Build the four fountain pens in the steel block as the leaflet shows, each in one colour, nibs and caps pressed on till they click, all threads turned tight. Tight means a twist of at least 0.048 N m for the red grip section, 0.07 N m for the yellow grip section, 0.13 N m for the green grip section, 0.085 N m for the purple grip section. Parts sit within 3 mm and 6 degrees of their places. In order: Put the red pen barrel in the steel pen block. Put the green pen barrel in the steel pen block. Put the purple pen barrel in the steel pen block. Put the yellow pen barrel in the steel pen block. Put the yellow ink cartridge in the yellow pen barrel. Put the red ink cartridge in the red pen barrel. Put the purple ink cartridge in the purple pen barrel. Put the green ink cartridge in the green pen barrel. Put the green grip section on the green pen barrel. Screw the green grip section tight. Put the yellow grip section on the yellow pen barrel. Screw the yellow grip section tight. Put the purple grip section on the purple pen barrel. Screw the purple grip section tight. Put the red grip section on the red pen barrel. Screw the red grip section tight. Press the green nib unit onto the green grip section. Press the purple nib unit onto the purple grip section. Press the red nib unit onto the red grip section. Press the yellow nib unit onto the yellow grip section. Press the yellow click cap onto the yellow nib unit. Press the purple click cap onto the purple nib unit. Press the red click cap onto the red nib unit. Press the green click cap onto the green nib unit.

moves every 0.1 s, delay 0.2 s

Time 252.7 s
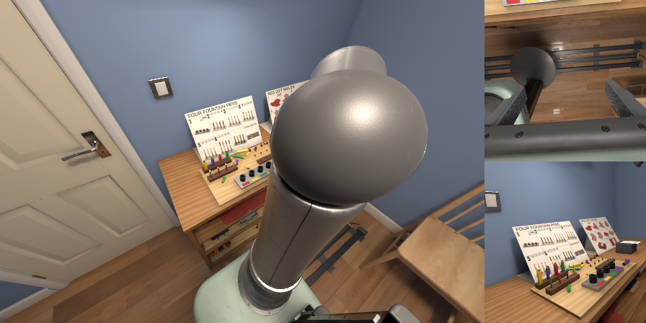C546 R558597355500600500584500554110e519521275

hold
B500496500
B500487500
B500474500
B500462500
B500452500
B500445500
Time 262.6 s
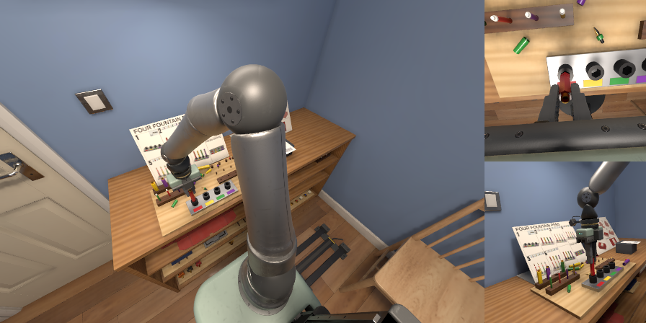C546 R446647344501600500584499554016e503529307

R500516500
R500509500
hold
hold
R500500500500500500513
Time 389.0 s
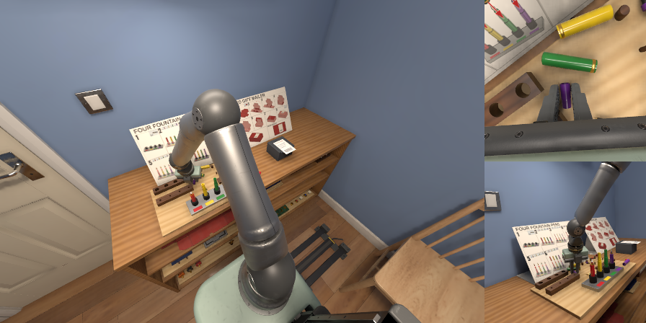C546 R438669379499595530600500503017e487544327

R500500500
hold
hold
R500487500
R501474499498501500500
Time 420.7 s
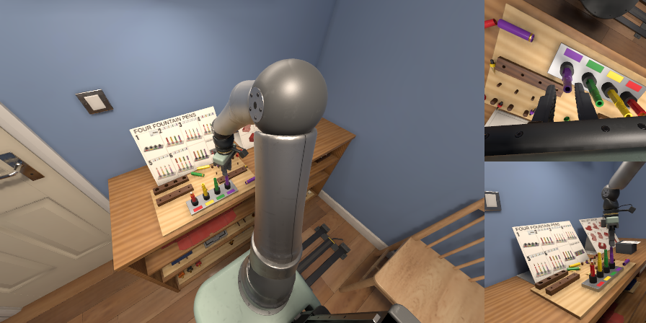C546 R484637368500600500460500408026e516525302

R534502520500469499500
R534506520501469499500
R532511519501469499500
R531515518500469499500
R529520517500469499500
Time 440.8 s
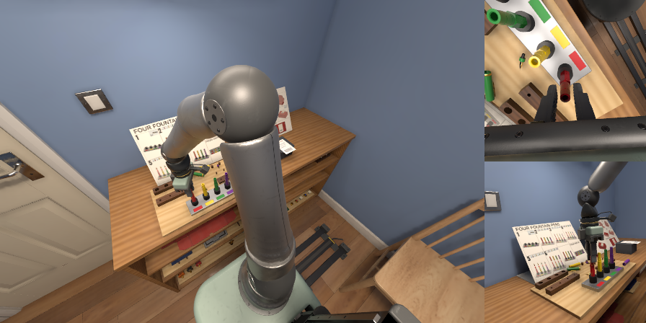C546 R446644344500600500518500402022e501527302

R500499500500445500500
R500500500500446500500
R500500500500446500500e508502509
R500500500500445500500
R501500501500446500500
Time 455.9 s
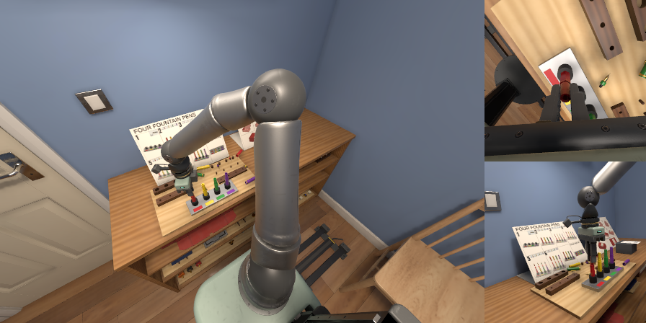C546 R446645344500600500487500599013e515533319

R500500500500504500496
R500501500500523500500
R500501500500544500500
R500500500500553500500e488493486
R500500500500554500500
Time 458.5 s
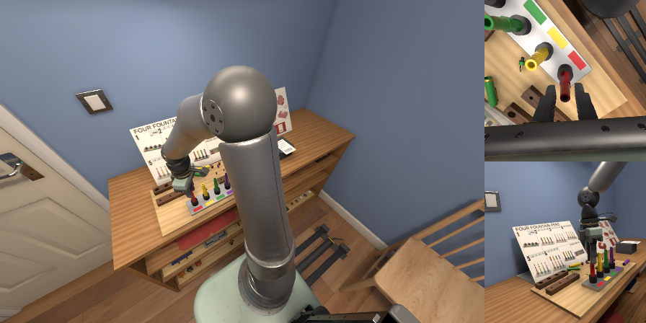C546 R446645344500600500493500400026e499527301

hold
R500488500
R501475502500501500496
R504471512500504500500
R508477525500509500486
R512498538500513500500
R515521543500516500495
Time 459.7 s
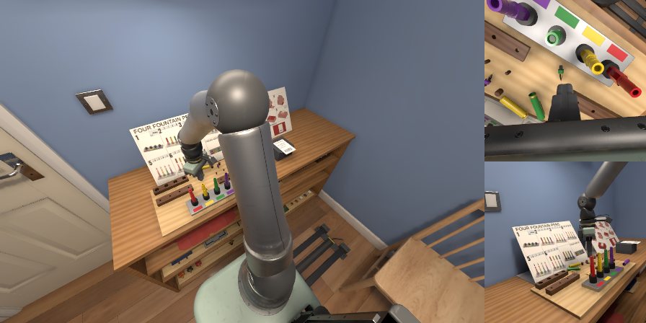C546 R454652365500600499460499408000e496534315

R500505500
R500500500
R500500500
R500502500
R500509500500501500500
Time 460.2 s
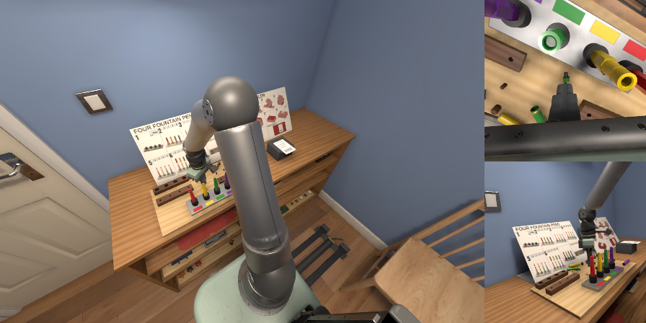C546 R454658366500600500456500410000e495535318

R500516500
R500517500
R500515499
R500510500e492504502
R500506501e492502499
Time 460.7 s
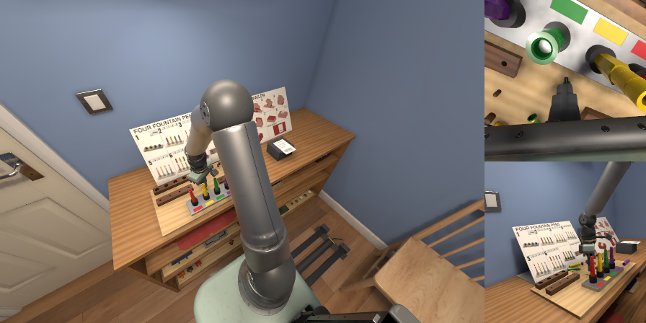C546 R454666366500600500455500411000e492538321

R501502503
R502501505
R502501504
R501501502
R501499501
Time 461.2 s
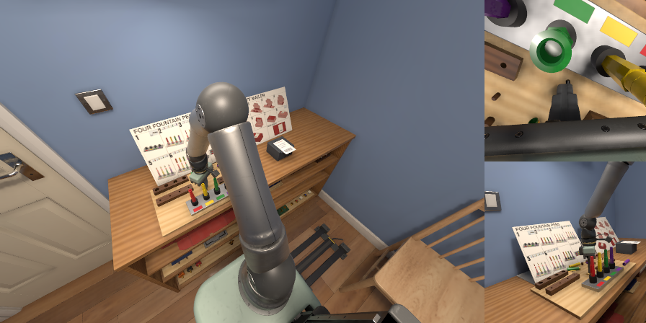C546 R454667368500600500455500410000e491539322

R500496501
R500488500
R500482500
R500487500
hold
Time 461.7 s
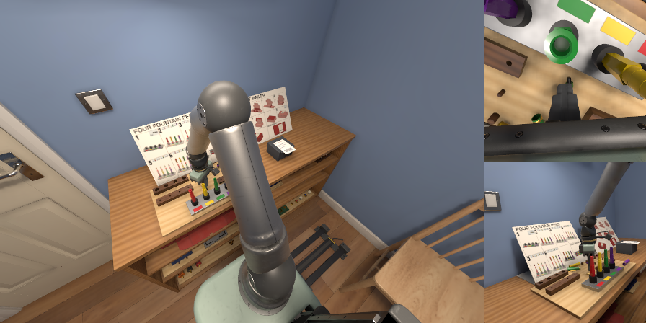C546 R455662368500600500455500411000e492537319

hold
hold
R498497500498501496510
R496495500496501492524
R494498500494500488500
R493503500493501485500
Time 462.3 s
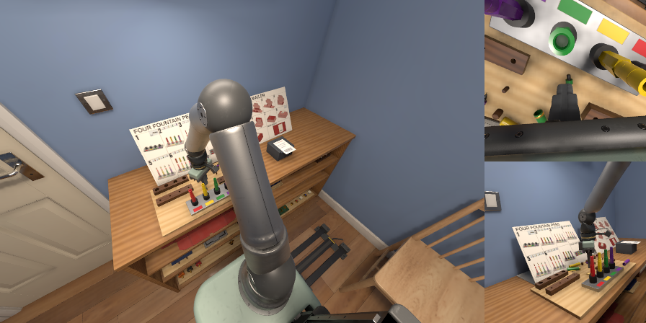C546 R454661368502600499455500411009e491537319

R494507500494501488500
R497508500496500492500
R500505500498500496500
hold
hold
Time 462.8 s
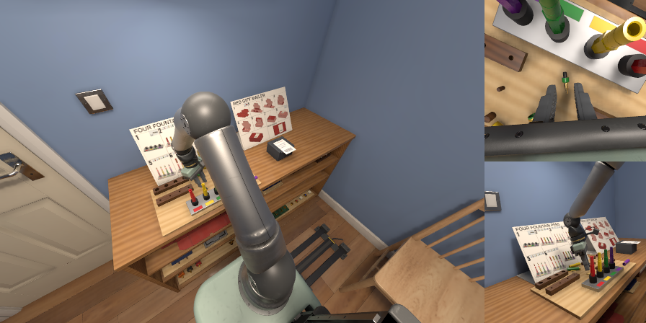C546 R451663368524596488454500411024e480545324

R501505499501499503500
R501511499502499505500
R502513499502499504500
R501513499502499503500
R501509499
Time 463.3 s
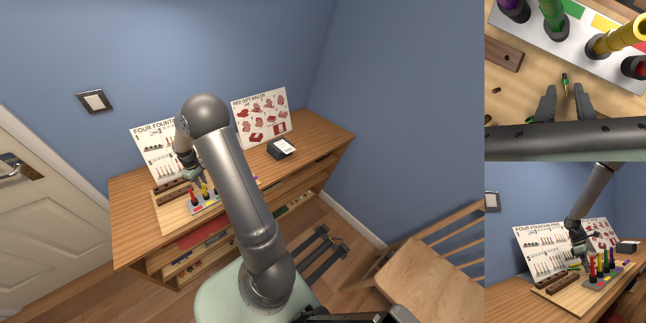C546 R452666368520597490455500411024e481545325

R500503500500500500500
hold
R500500500500500500491
hold
hold
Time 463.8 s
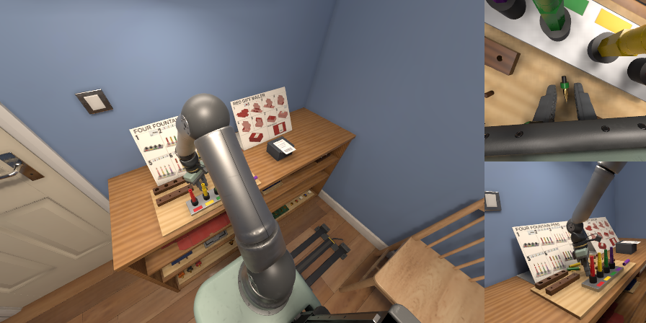C546 R452669368519598491455500410024e481546325

hold
R500500500500500500485
hold
hold
hold
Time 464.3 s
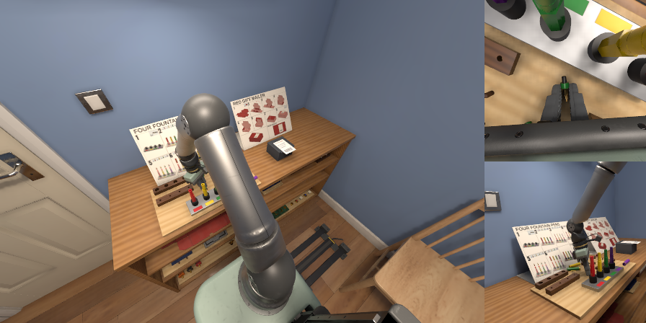C546 R452669368518598491455500410011e481546325

R499488500500498504500
R499475500499495510500
R499470499499492518500
R498472499499488524500
R499472498498487527500
R500472498498486528500
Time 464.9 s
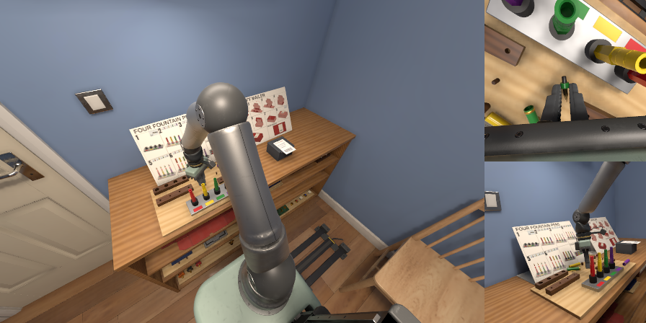C546 R451657367495599491468490406011e496537321

R501472498498486528500
R503471496498486528500
R506472495498486529500
R508473495498486529500
R512474495498486529500e544511510
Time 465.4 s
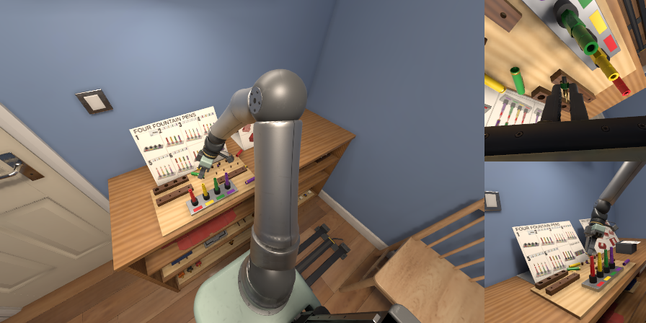C546 R452643366454587482500479402011e516533319

R515476493498486529500e545516513
R520481492498486529500
R522487492498486528500
R523494491497486528500
R522501492498487526500
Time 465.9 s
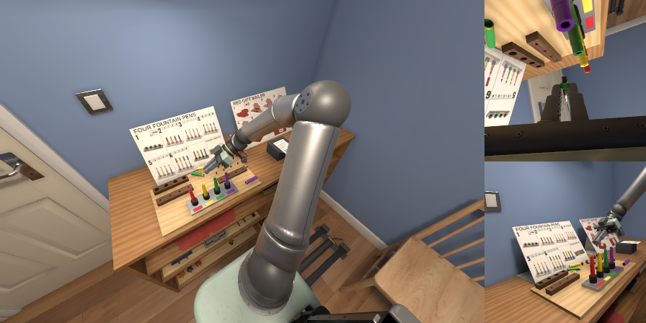C546 R462630362421547461538488408011e544542327

R516508494499491519500
R509511496499494511500
R503508498
R501503500500499501500
hold
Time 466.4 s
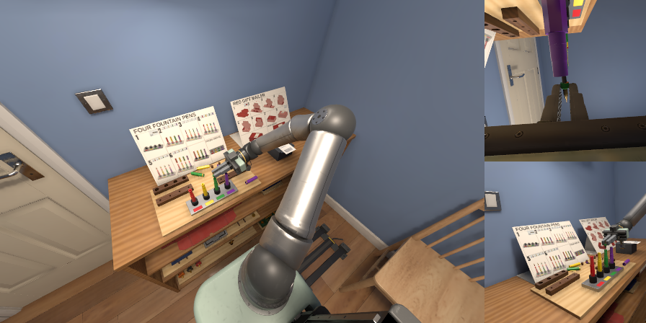C546 R470633359418521447554500416011e556558337

hold
R500503500
R500505500
R500506500501500500500
R500505500
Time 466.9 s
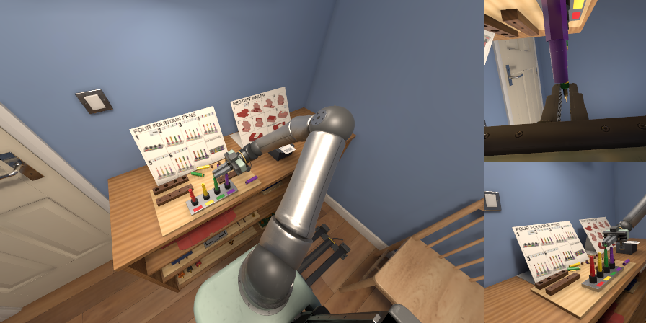C546 R470634359418521447554500416011e556559338

R500504500
R500504500
R500503500
hold
hold
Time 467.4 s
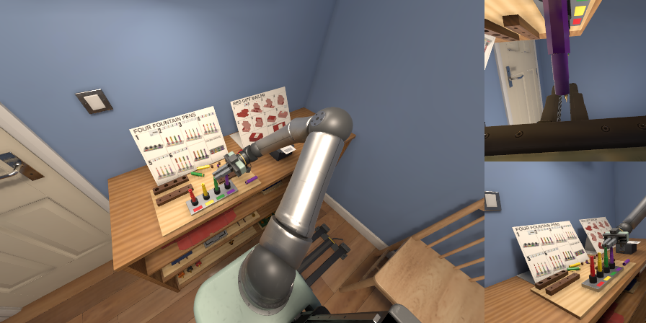C546 R470636359418521447554501416011e557560339

R500503500
R500505500
R500508500500500499500
R499510500
hold
R500509500
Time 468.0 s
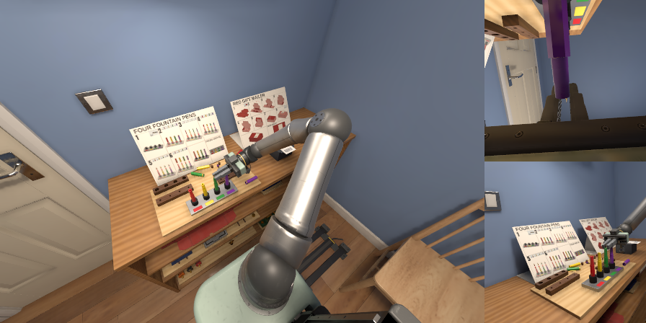C546 R469637359417519447554501416011e557562340

hold
hold
R500507500e501500499
R500506500
R500503500
R500502500501500497513
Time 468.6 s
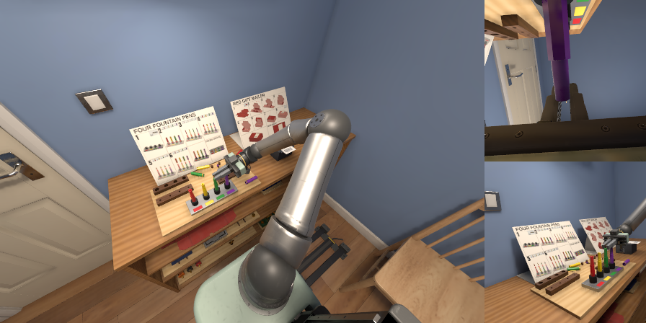C546 R469637359417519447554501416011e558562340

R500501500501500498500
hold
hold
hold
hold
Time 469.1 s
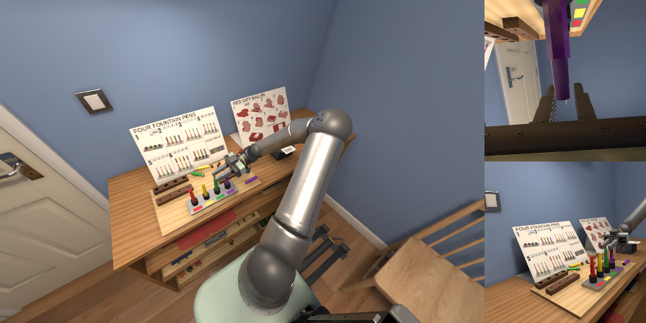C546 R469637359418521447554501416024e557561339

R505492505501499499500
R510484511504497499500
R508486516512492497500
R502493520520486494500
R497498523523483493500
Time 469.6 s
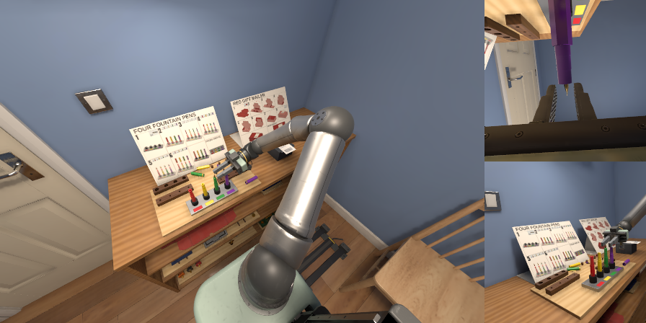C546 R472634361419524446556502417024e556558337

R496502525524483493500
R496506527524483493500
R496508527525483493500
R496511526525483493500
R495513526525483493500
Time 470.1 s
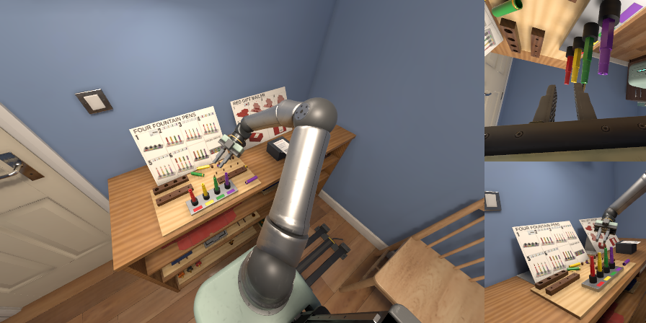C546 R471633376444560443581526448024e541553340

R495516526524483493500e481498504
R496519525524484492500e483497502
R497521523525484492500
R497522521525483493500
R498524519524483493500
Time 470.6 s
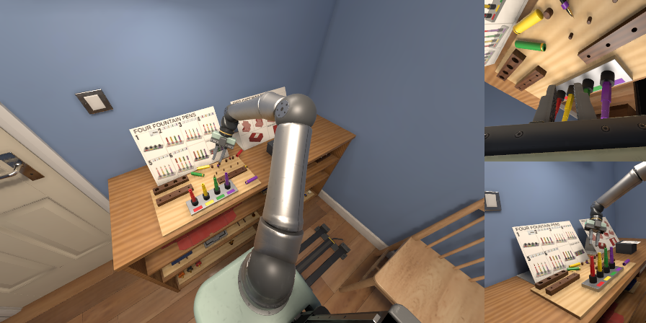C546 R468642390470589465595528491024e530552342

R498525518524483493500
R499525515525484493500
R500525513524485493500
R499524510518488495500
R499521507512492496500
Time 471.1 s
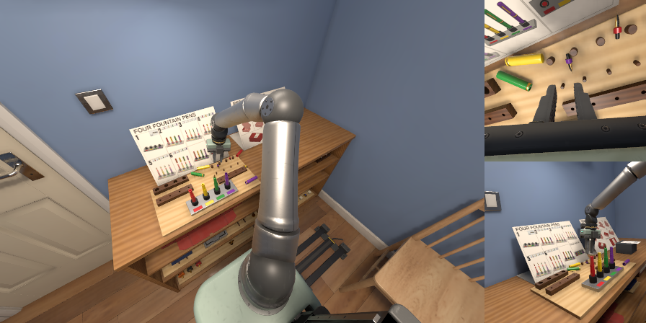C546 R467656400488599503594510532024e521548339

R500512503506496498500
hold
hold
hold
R499506500501502500500
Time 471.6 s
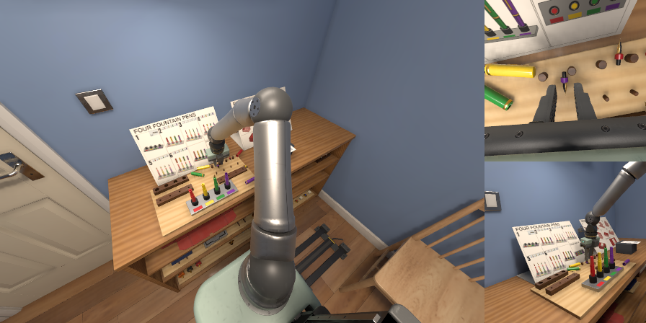C546 R467663402492598517590500543024e517548339

R499512501502504501500
R499514501501504501500
R499513501
R499508501
hold
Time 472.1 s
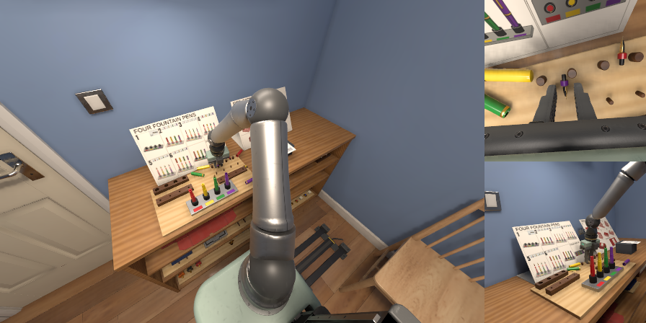C546 R467667403492598519592500539024e514550341

hold
R500500500500500500491
hold
hold
hold
hold
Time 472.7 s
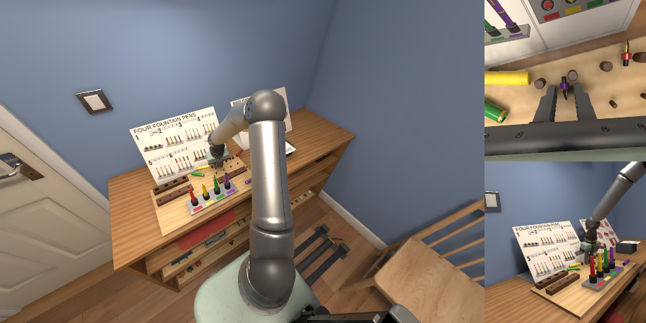C546 R466669403492598519592500539024e514550341

hold
R500500500500500500485
hold
hold
hold
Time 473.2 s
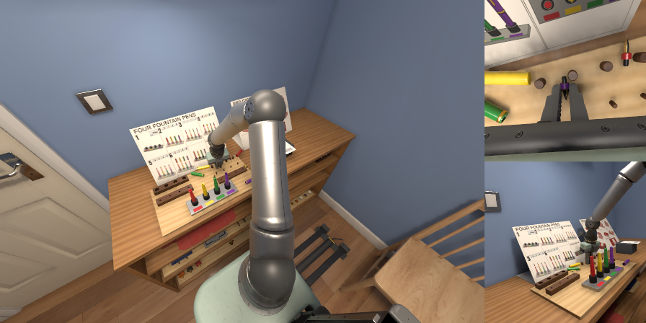C546 R466669403492598519592500539011e514550341

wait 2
R501491497497502501500e510499499
R503482493492506502500
R506480488485511504500
R506481483479514507500
R507482481476515508500
R507482480475516508500
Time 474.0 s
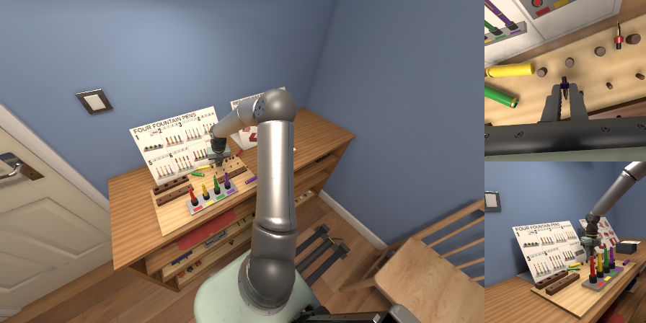C546 R469661398487599500597513523011e523550341

R507483479474516508500
R507482479475516509500
R507481480475517508500
R507481480475517508500e524510503
R507481480475516508500e525510502
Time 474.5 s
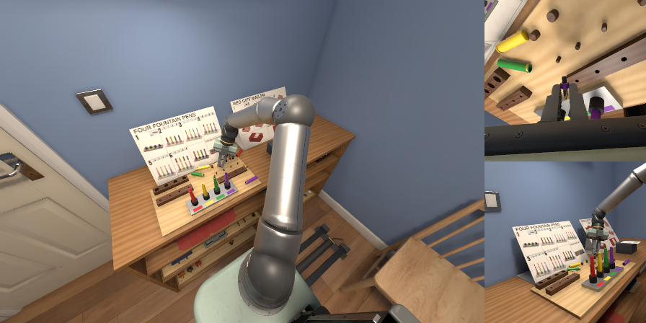C546 R472651388469589466595528487011e533554343

R508482480476516508500e524509500
R507482481476516508500
R508481482475516508500
R508481482475516508500
R508482482476516508500
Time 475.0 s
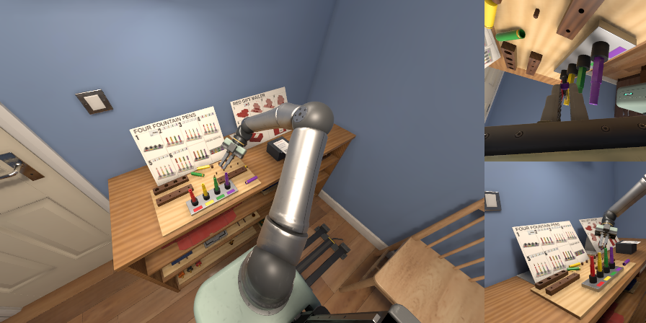C546 R476641377443560444580525445011e546558342

R508484483477516508500
R508486485478514507500
R507494489484510505500
R504502493490506503500
R502504496495503502500
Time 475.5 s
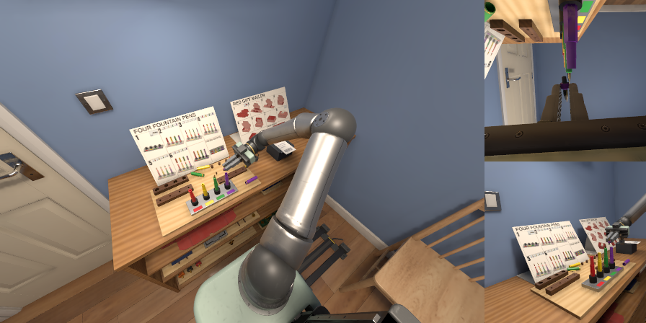C546 R481632368420526446557504418011e558560338

hold
hold
hold
R500503500501500499500
R500505500
R500506500
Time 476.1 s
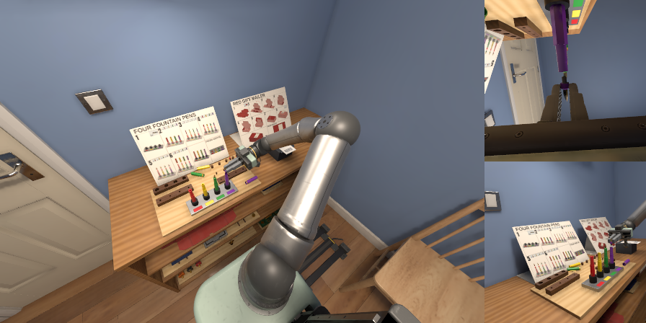C546 R481633366417520447554500416011e561561337

R500506500
R500505500
R500504500
R500503500e503503500
Re503502500
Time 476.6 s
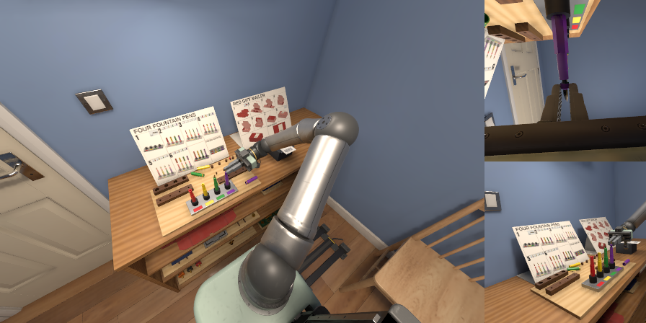C546 R481636366417521448554500416011e561563338

hold
hold
R500502500
R500505500
R499507500
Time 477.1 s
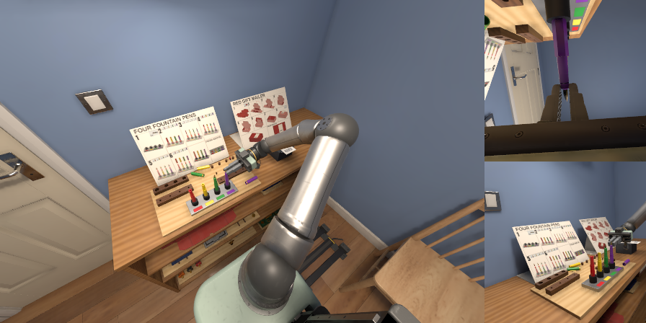C546 R481637366418521448554500416011e562564338

R499509500
hold
R500508500
hold
hold
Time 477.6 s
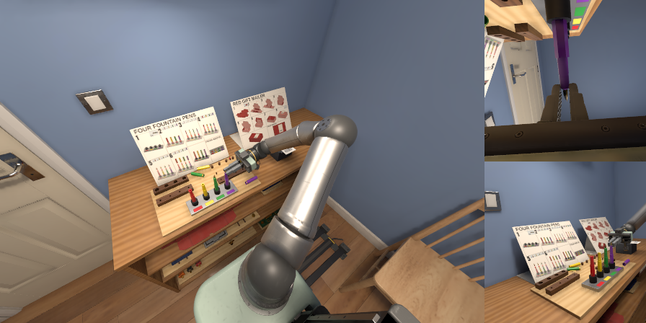C546 R481638367417519447554501416011e562565340

R500507500
R500505500
R500503500
R500502500501500497513
R500501500
R500501500500500499500
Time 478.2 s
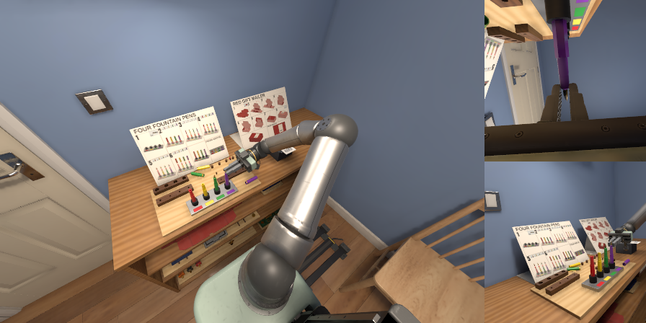C546 R481637366417521447554500416011e562564339

hold
hold
hold
hold
hold
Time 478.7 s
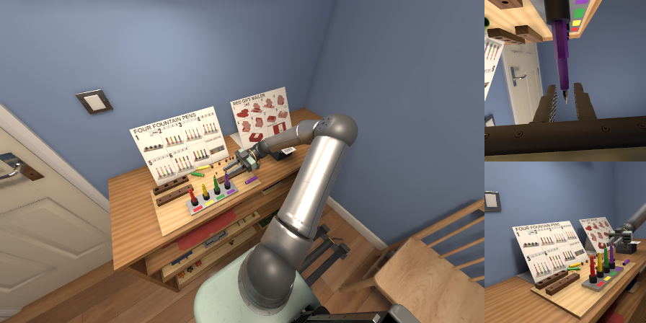C546 R481637366418521447554500416024e562564339

R505493506502499499500
R510488513505496498500
R508496521512490496500
R502507528519484494500
R499513531522482492500
R499515531524481492500
